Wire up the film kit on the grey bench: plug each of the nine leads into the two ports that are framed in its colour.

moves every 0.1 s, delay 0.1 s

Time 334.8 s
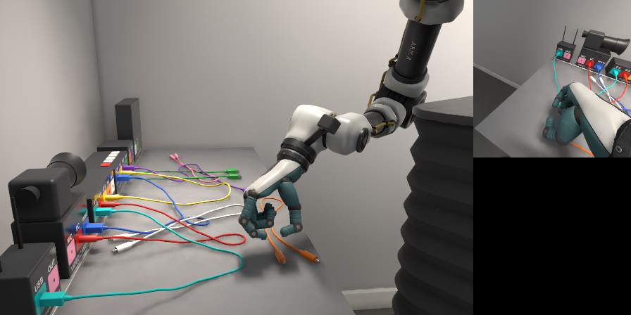C516 R515574392511588455403499475011t518528606i517566608m506543574r490540566l479539560e594528475

B485476500
B487479500
B490484499
B493489499
B496493500
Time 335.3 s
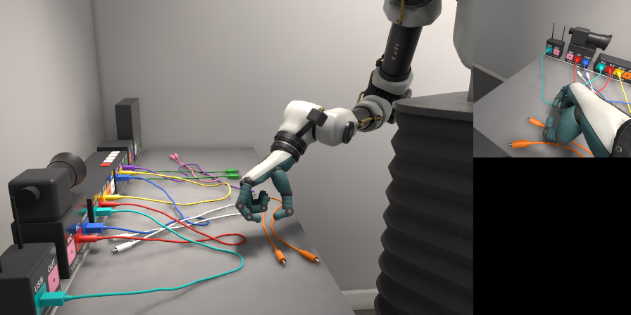C516 R514574406511588455403499476011t518528606i517566608m506543574r490540566l479539560e593528486

hold
hold
hold
hold
hold
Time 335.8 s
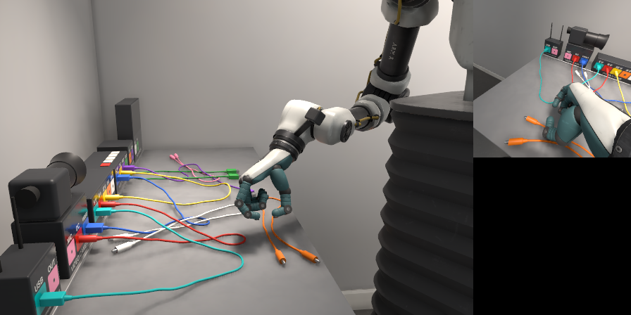C516 R513574406511588455403499476011t518528606i517566608m506543574r490540566l479539560e592528487

R502504498
R505508496500499500500
R506510495
R506509495500499500500
R503505496
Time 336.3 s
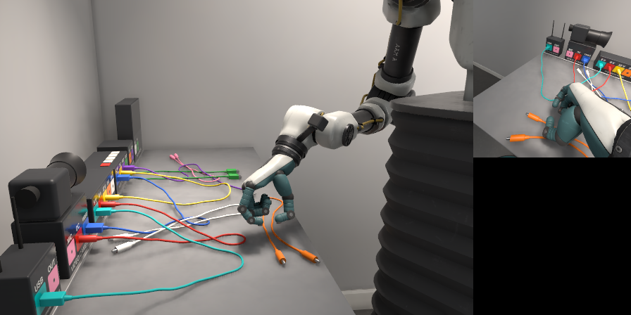C516 R515578405511588455403499475011t518528606i517566608m506543574r490540566l479539560e597530483

R501502498
hold
hold
hold
hold
R502502494500501499500t500498500i500502500
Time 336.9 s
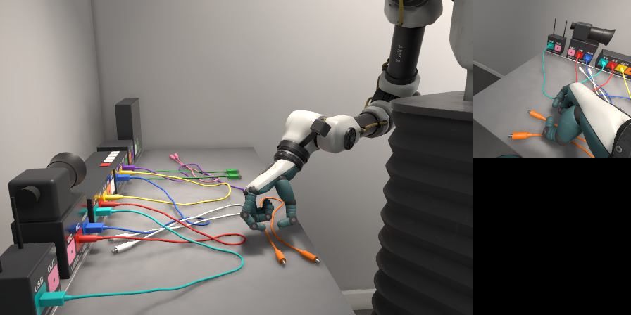C516 R516579405512588455403499474011t518528606i517566608m506543574r490540566l479539560e597531482

R504506489500503499500
R506511483500504500500
R507515480500504500500
R505517485500503500500
R502515492500502500500
